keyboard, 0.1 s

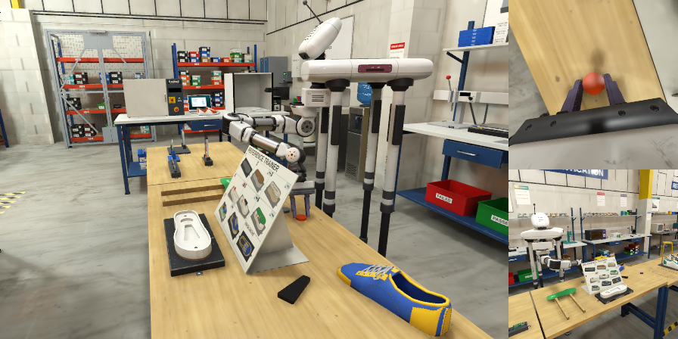R 170 495 1091, 7 91 -42, -99 0 -15, 39. Base. Camera 513, 0 28 96, 100 1 0

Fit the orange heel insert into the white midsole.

> r2 x8
